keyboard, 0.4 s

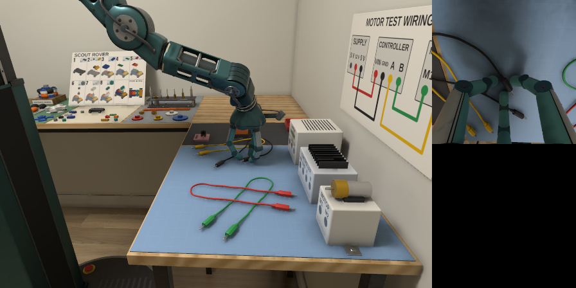R 81 348 734, 1 100 0, -53 1 -85, 27, tips 0 -22 152, 19 11 152, -19 11 152. Base. Camera 364, -1 39 92, 100 3 0

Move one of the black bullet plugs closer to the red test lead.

> x9 thumb 0 5 0 index -4 -3 0 middle 4 -3 0
